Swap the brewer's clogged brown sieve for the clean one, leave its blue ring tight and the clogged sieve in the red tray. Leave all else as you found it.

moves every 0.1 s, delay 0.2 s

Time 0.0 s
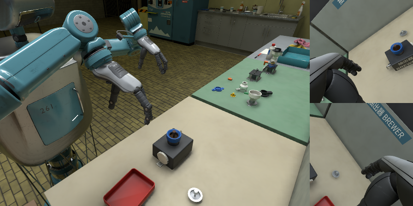C534 R485570345500600500590500457096t515488623i521606624m504606625e425544297 L498579437500600500410500544096t515512623i521394624m504394625e469573507

hold
B502505499
B508516497
B515530494
B520540492
B522544492
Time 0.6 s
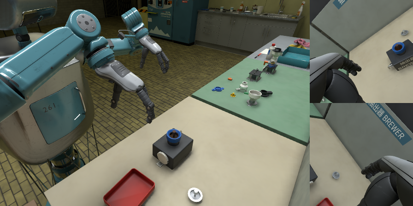C534 R488570347500600500590500456096t515488623i521606624m504606625e427544299 L501578439500600500410500544096t515512623i521394624m504394625e472573508

B520540493
B515530494
B508515497
hold
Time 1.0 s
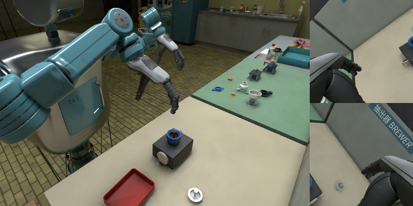C534 R504571358500600500589500454096t515488623i521606624m504606625e440544310 L519579449500600500411500546096t515512623i521394624m504394625e491573518

hold
hold
hold
hold
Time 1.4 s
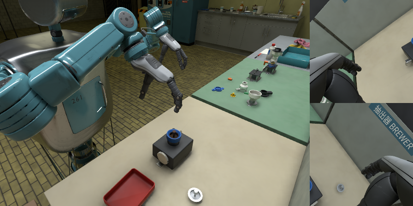C534 R505570358500600500589500454096t515488623i521606624m504606625e443544312 L521579450500600500411500547096t515512623i521394624m504394625e495573520

hold
R499501498 L499500498m500501500
R495506491500499500500t500506501i500494501m500494500e489496489 L500504490500499500500t500494501i500506501m500506500e507500493
R490512481500497500500t500511501i500489501m500488500e480499479 L500509480500498500500t500489501i500511501m500512500e514500485
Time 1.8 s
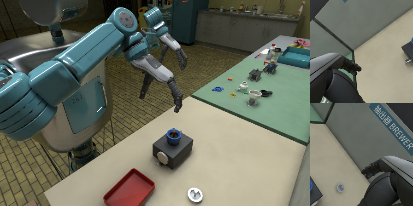C534 R505570358500600500589500454096t515488623i521606624m504606625e443544312 L521579450500600500411500546096t515512623i521394624m504394625e495573520

R483519469500496500500t500511501i500488501m500488500 L499513467500496500500t500489501i500512501m500512500e523502473
R479525462500495500500t500512500i500488500m500488500 L499517458500496500500t500498500i500502500m499500500e527501465
R477527459500494500500t500512500i500489500m500488500 L499518454500496500500t500488501i500506501m500503500e527499461
R476526458500494500500t500512500i500489500m500488500 L499519454500495500500t500498500i500502500e524496460
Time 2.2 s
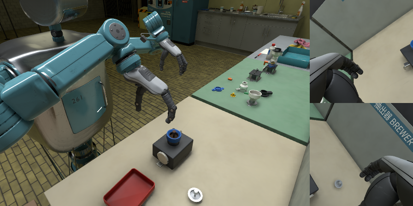C534 R500577349500600500591500458080t515499624i521594626m504595625e436545304 L521583440500600500410500543081t515501624i521406626m504405625e501574514

R476526458500494500500t500513500i500489500m500488500 L498520453500495499500t500496500i500503500m500505500e521493459
R477527458500494501500t500511500i500489500m500488500e452525478 L498520453499495500500t500502499i500499499m500501500e518490459
R477527458500494501500t500510500i500488500m500488500 L499520454499495500500t500485500i500508500m500505500e515488458
R477527459500494500500t500509500i500494500m500495500 L500520454500495500500t500499500i500501500m500502500e513486458
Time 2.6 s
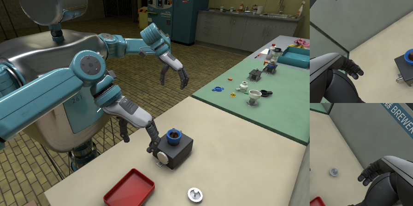C534 R490588331501600500594499466051t515514624i521580626m504580625e417554291 L521591419500600500407500536074t515497625i521408626m504407625e511572496

R477526460500495500500t500502500i500495500m500495500 L499520454500496500500t500493500i500505500m500504500e510485457
R478524461500495500500t500503500 L498520454500495500500t500507500i500497500m500499500e507493454
R483520469500496500500i500497499m500498499 L499520454499495500500m500499500
R488514478500497500500t501510498i500493498m500497499 L499519456499496500500m500499500
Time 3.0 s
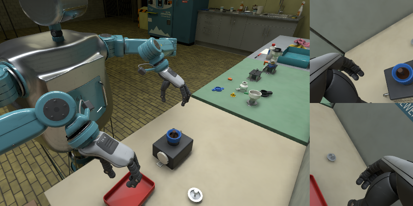C534 R481600313500600500597500474034t515522624i521571626m504571625e396563285 L521600400500600501404500529065t515491625i521412626m504410625e517566478

R494507489t500501500i500499500m500499500 L499516463500496500500
Rt499500500i500502501m500500501 L499512471500497499500
R500500500t499497501 L500508484
L500503495499500500500
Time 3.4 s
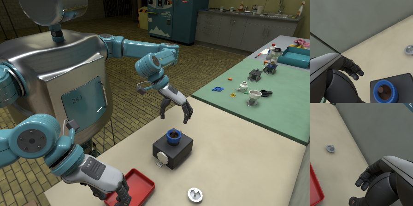C534 R477604305500600500598500478026t516527624i521567625m504568625e385565284 L520607382500600501403500523072t515496625i521410626m504409625e518569459

L500500500
R500500500
L500501500
L501509500
L501519501
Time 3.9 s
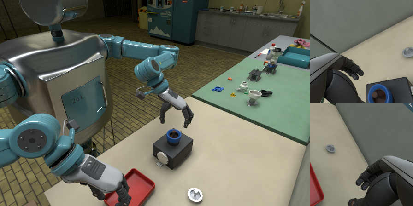C534 R477604305500600500598500478030t515524625i521569626m504569626e385565284 L520608379500600500403500522072t515497625i521410626m504409625e517570455

L502529501e499512504
L502534501
L502529501
L500522501
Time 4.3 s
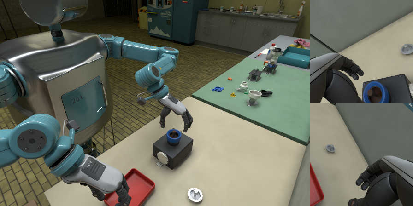C534 R477605305500600500597500478030t515524625i521569626m504569626e385565284 L521616379500600500403500522072t515497625i521410626m504409625e517573455

L500512500
hold
hold
hold
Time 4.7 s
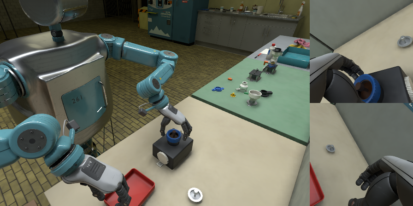C534 R477605305500600500597500478030t515524625i521569626m504569626e385565284 L521625380500600500403500522072t515497625i521410626m504409625e516578456

Lt500497500i500504500m500506500
Lt500491500i500509500m500511500
Lt500491500i500510500m500512500
Lt500491500i500510500m500512500
Lt500491500i500510500m500505500
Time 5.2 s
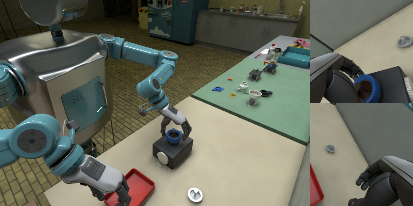C534 R477605305500600500597500478030t515524625i521569626m504569626e385565284 L521625380500600500403500522060t515492625i521416626m504417625e516578456

Lt500497499i500503499m500502499
Lt501481497i500512498m500506498
Lt502467492i499521495m500511496
L500500500500495500500t503462490i499524494m501513496
L500499500500486500500t503461489i499527493m501517496
L500499500500475500500t503461489e496499478
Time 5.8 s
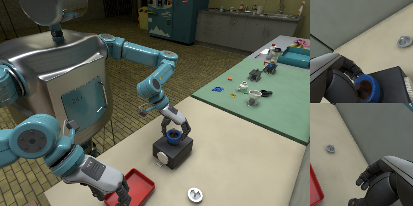C534 R477605305500600500597500478030t515524625i521569626m504569626e385565284 L521625380500600500403500522051t515488624i521421625m504421625e516578456

L500500500500465500500e495489468
L499500500500458500500e493480463
L499500500500456500500e491477462
L499500500500456500500t504463490i498525494m501516496e490476466
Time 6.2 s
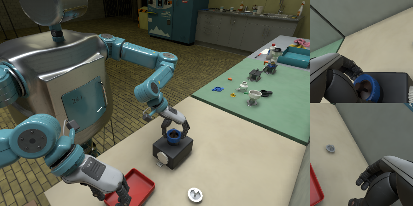C534 R477605305500600500597500478030t515524625i521569626m504569626e385565284 L521625380500600500401500489050t515487625i522422625m504422625e515577448

L499500500500456500500e488477467
L499500499500466500500t504465491i498524495m500515496e489483475
L499500499500483500500
Lt503466491
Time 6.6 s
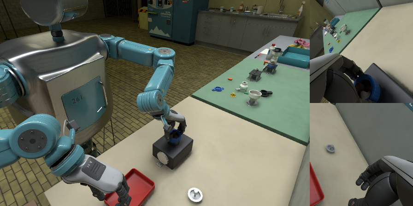C534 R477605305500600500597500478030t515524625i521569626m504569626e385565284 L522625380500600500428500431050t515487625i522422625m504422625e511567433

hold
hold
L513498496500510501500t501483497i499512498m501508498e502487502
L527497494500520501500t500501500i500501500m500501500e504481507
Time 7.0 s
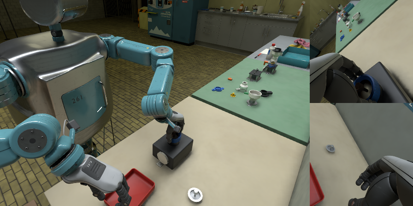C534 R477605305500600500597500478030t515524625i521569626m504569626e385564284 L522625380500600500440500420050t516486625i521421625m503422625e509565430

L536497498499524499500i501498500m500499500e508483515
L536498507500524499500t502499500i501492501m500496500e512489525
L526500515500525500500t499498500i500494500m500495500
L517499519500525500500t497499500i500495500m500496500
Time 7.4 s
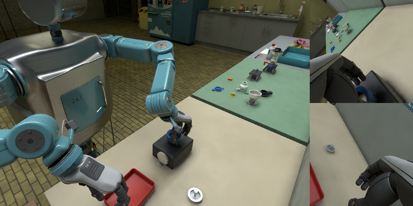C534 R476605305500600500597500478030t515524625i521569626m504569626e385564284 L530625378500600500424500436052t517491624i521424625m503424625e511560432

L506500519500525500500t493505500i500492500m500493500
L495501517500526501500t490507499i500495500m501495500
L484501511501526501500t490509499i500498500
L476501503501526501500t492511499
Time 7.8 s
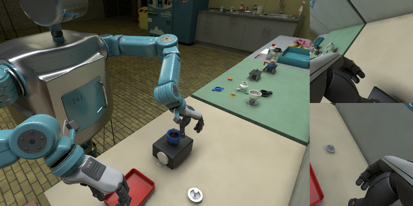C534 R477605305500600500597500478030t515524625i521569626m504569626e385565284 L538624385501600500407501465055t522487625i521416625m503418625e516557446

L473501492500526500500t497513499
L474501482500525500500t502511500
L479500474500525500500t505507500
L485499468500525500500t508502501
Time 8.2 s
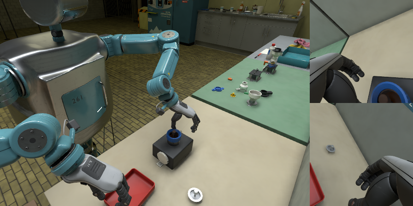C534 R477604305500600500598500478030t515524625i521569626m504569626e385565284 L532624387500600500400500495061t508490624i521414625m504414625e518556456

L495499467499524500500t509499501
L504499468499524500500t509495501
L513500473500524500500t506492501e499499497
L518500480500524500500t502490501e500499502
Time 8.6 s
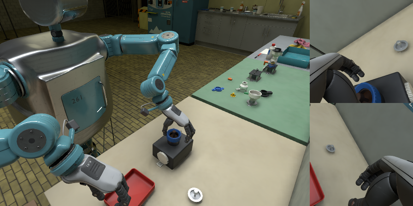C534 R476604305500600500597500478030t515524625i521569626m504569626e385565284 L524624375500600500406500535073t512502624i521414625m504414625e517556452

L521500490499524499500t499490500e502500511
L520500501499525499500t496491500
L515500511500525500500t493495500
L508501518500525500500t492500500
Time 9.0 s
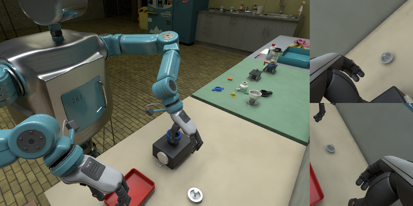C534 R476605305500600500597500478030t515524625i521569626m504569626e385564284 L530624365500600500423500564064t522493625i521414625m504414625e517556452

L498502522500525500500t492505500
L487502523500525500500t495509500
L476502518500525500500t499512500
L469501512499525500500t502513500e500498516
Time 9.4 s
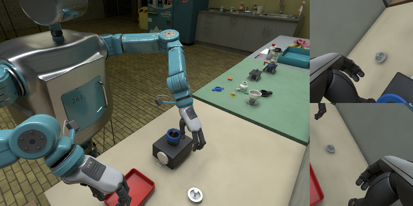C534 R477605305500600500597500478030t515524625i521569626m504569626e385564284 L534623370500600500446500584052t515482624i521414625m504414625e518556463

L465500503499524500500t507510500
L464500494500524500500t510503501
L468499485500524500500t511498501
L475499478499524500500t509493501
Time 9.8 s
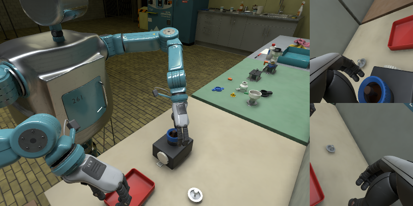C534 R477605305500600500598500478030t515524625i521569626m504569626e385565284 L523624377500600500483500599069t506498623i521414625m504414625e518555470

L486500475499524500500t504491501
L496500476500525500500t500490500
L505500481499525500500t496491500
L513500488499525500500t494494500
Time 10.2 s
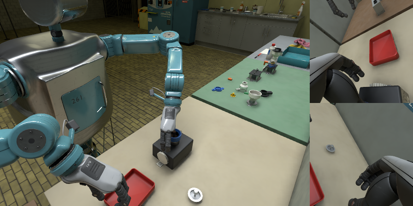C534 R476604305500600500597500478030t515524625i521569626m504569626e385565284 L512624369500600501517499599069t522499624i521414625m504414625e518559462

L518501498499525500500t492498500
L520501508499525500500t491502500
L520502519500525500500t491507500
L517502526500524500500t495510500e499503498
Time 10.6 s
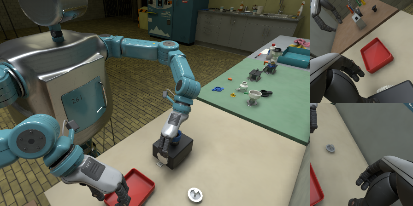C534 R476605305500600500597500478030t515524625i521569626m504569626e385565284 L516623363500600500550500587054t521484624i521414625m504414625e517566452

L509503534499524500500t499511500e502501509
L501503537499522500500t502509500
L498502525500514500500t503506500
L499500509t503501500
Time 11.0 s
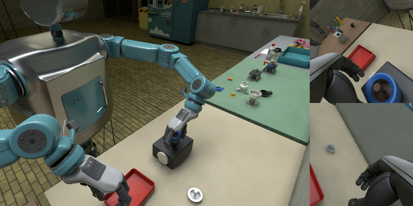C534 R477605305500600500597500478030t515524625i521569626m504569626e385565284 L522623373500600500577500564061t510491624i521414625m504414625e517569451

Lt503498500
hold
L500500500t501496500i500503500m500503500
Lt501491500i500508500m500508500
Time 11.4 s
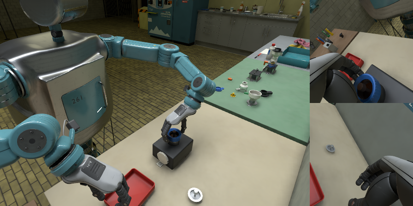C534 R477605305500600500597500478030t515524625i521569626m504569626e385565284 L521624380500600500584500554065t514495624i521414625m504414625e517569454

Lt500493500i500510500m500510500
L500500500500498500500t500494500i500505500m500505500
L500500500500496500500t500499500i500501500m500499500
L501500500500487500500t501484499i499509499m500503499
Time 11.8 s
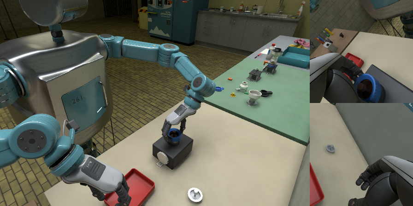C534 R477605305500600500597500478030t515524625i521569626m504569626e385565284 L521624380500600500584500554053t515489624i521420626m504421625e517569454

L501500500500476500500t503470495i499519497m500509498
L500500500500463499500t504460490i499526494m500513497e503491534
L500500500500454499500i499526494
L500500500500455500500t504461488i499528493m501514496e501476528
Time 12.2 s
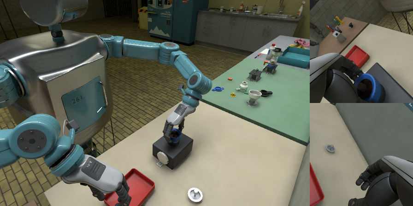C534 R477605305500600500598500478030t515524625i521569626m504569626e385565284 L522624380500600500567500574050t515486624i521420626m504422625e518569460

L500500500499461501500t504463489i499526494m501513497
L500500500499464501500t503466491i498523495m501512497
L499499500500466501500t503470493i498521496m500510498
L499499499500467501500t503473495i498518497m500509498e499494501
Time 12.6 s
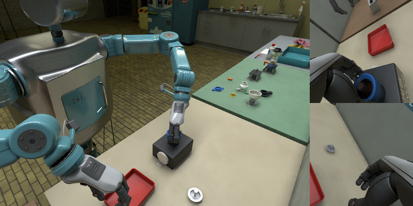C534 R477605305500600500597500478030t515524625i521569626m504569626e385565284 L522624380501600500512500599049t515486624i523421625m504422625e518560472

L499500499500466500500t503477496i499516497m501508498e500512501
L499499499500462500500t503479497i499514498m501507499
L500499499500454500500t504481497i499513498
L500499499500448500500t504479497i499515498
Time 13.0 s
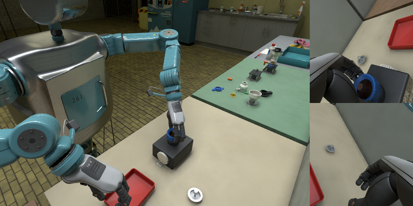C534 R477604305500600500597500478030t515524625i521569626m504569626e385564284 L521624380500600501463499593050t514486624i522420625m504422625e518558473

L500498499499445500500t505475495i499517497m500509498e500506461
L500499499500444500500t504471494i499520497m500510498
L500499499500444500500t504470493i499520496
L499498499501444500500i499520496e489506449
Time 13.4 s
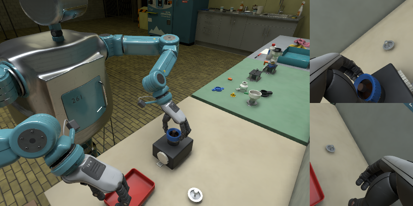C534 R477605305500600500597500478030t515524625i521569626m504569626e385564284 L521624380499600499410500543050t515487624i522421625m503422625e518561463

L499499499501444500500t503470494e486494450
L499499498501444500500t503471494i499519497e483484452
L499499499501444500500t503472495i499518497m501509498e480483453
L499498499501452500500t503474495i499517497m502508498e482486465
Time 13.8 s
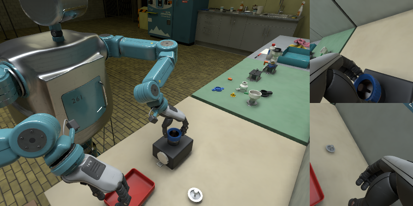C534 R477604305500600500597500478030t515524625i521569626m504569626e385565284 L521623380500600499407499464050t515487624i522421625m503422625e515562443

L499498499501473500500t503476496i499516497
Lt504477496
Li499515497m501508498
hold
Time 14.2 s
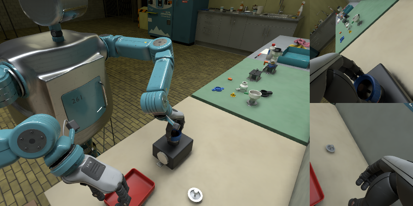C534 R476605305500600500597500478030t515524625i521569626m504569626e385565284 L521623380501600500439500421050t514487624i522421626m504422626e509557429

R503500504500499500500 L500497499500502501500t504475495i498516497
R509501513500498500500 L500489499500508501500t504473495i498518497m501509498
R516502525500497500500 L500482499500515501500t503472494i498519497
R523502537500495500500 L500476500500520501500t502471494m501510498e504478513
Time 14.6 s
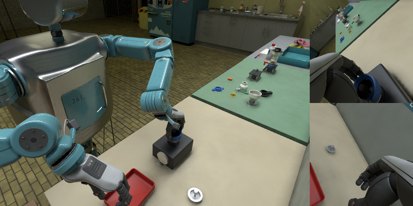C534 R477605306500600500598500479030t515524625i521569626m504569626e385565284 L521622380501600500437500423050t516487624i521421625m504422625e509557429

R527502544500494500500 L501476504501520500500
R529502547500494500500 L505482510501515500500
R529502547500493500500 L511490519500508501500e508487525
R529502547500493500500 L519495531500503501500e508482532
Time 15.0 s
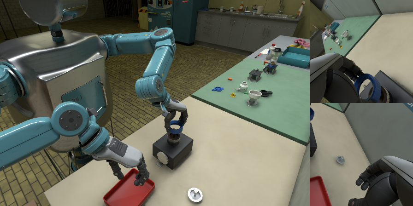C534 R487605322500600500599500486030t515524625i521569626m504569626e399566285 L522612381501600500418500442050t516487624i521421625m504422625e510549435

R529502547500494500500 L524498541t501472495m501509498e509486539
R529502547500494500500 L526499546500500500500e510493546
R529503547501494500500 L528499548e508497550
R529503547501493499500 L528499548t501474495i499518497e505500548
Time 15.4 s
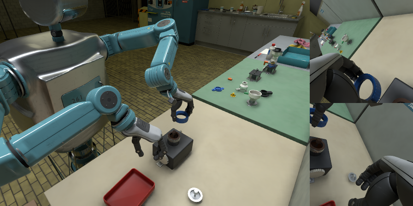C534 R499606343500600500600500495030t515524625i521569626m504569626e420568292 L530610395500600500416500446050t516487624i521421625m504422625e514543448

R528502547500493499500 L528498548m501508498e501499548
R528502547500494499500 L528498548t500474495
R527503544500494500500 L526499545
R524505538500495500500 L522499538
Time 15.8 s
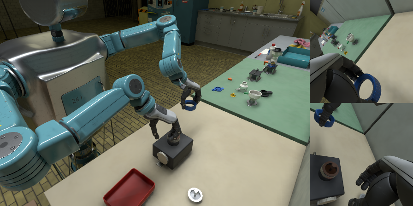C534 R511608363500600500600500505030t515524625i521569626m504569626e438568304 L542610416500600500416500446050t516487625i521421625m504422625e516542470

R518511530500496499500 L516499527
R511520519 L508500513
R506525509500498499500
R502524503
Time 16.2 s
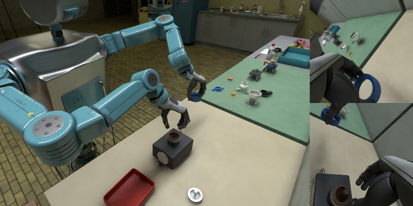C534 R520611378500600500599500512030t515524625i521569626m504569626e450569318 L550610430500600500416499446050t515486625i521421625m504422625e514544485

R500518500501500500500
R500510499
hold
L500500500
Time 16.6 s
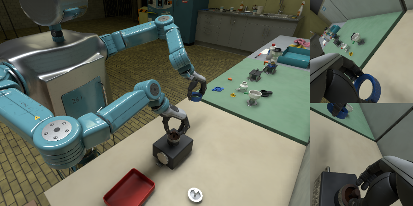C534 R521620380500600500599500513030t515524625i521569626m504569626e450574320 L550610430500600500416500446050t515486625i521421625m504422625e514544486

hold
Rt500506500i500494500m500495500
Rm500494500
Rt500506500i500494500m500494500
Rt500505500i500493500m500494500
Rt500505500i500494500m500494500
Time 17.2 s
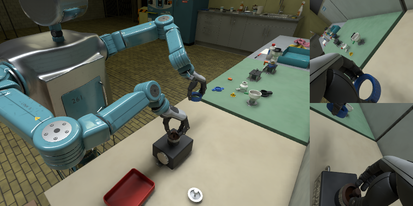C534 R521620380500600500599500513022t515528625i521565626m504566626e450574320 L550610430500600500416500446050t515486625i521421625m504422625e514544486

Rt500505500i500493500m500494500
Rt500505500i500493500m500494500
Rt500500499i500498499m500494499
Rt500500499m500494499
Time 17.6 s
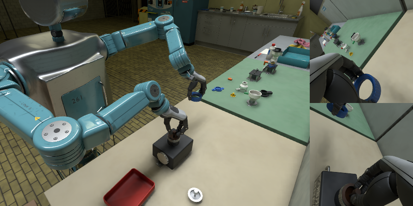C534 R521620380500600500599500513011t515533625i521559626m504559626e450574320 L550610430500600500416500446050t515486625i521421625m504422625e514544486

Rt501506498i500494498m500499499
Rt501511498i499491498m500500499
hold
R500496500m500499499
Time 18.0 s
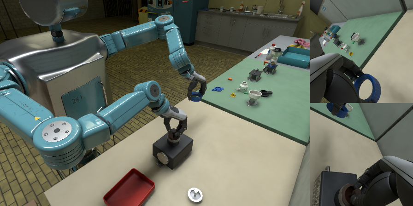C534 R521620380500600500599500513007t515533624i521557626m504553625e450574320 L550610430500600500416500446050t515486625i521421625m504422625e514544486

R500488500t501510497
R499481499
R496480496
R491484489
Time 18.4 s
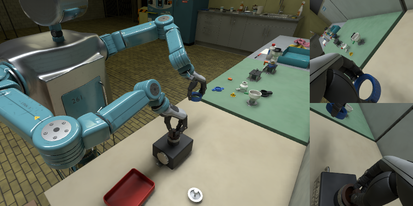C534 R521618380500600500599500513006t514535625i521557627m504554624e450573320 L550610430500600500416500446050t515486625i521421625m504422625e514544486

R484494480
R476504471
R470510465
R467514461
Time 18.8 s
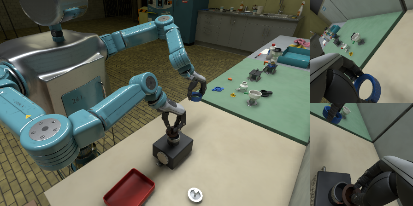C534 R518612375500600500599500513006t514535625i521557627m504554624e447570314 L550610430500600500416500446050t515486625i521421625m504422625e514544486

R466517460
R467519461
R468520461
R467521461
